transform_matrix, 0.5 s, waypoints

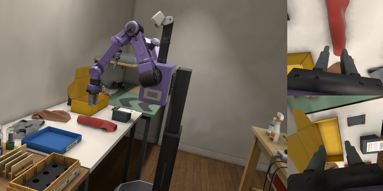R 467 -210 341, 8 0 -100, -100 0 -8, 49. L 408 193 142, 0 0 -100, 28 96 0, 31. Base. Camera -161 1491 554, 19 -96 -22, -96 -23 17
right matrix: -0.001 -0.996 0.084 0.467 -1.000 0.001 0.000 -0.210 0.000 -0.084 -0.996 0.341; gripper: 0.049
left matrix: -0.961 0.276 0.002 0.408 0.276 0.961 0.002 0.193 -0.001 0.003 -1.000 0.142; gripper: 0.031
base: 0.000 0.000 0.000

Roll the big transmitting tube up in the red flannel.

right matrix: -0.001 -0.972 0.235 0.550 -1.000 0.002 0.003 -0.184 -0.003 -0.235 -0.972 0.361
left matrix: -0.961 0.276 0.002 0.408 0.276 0.961 0.002 0.193 -0.001 0.002 -1.000 0.142
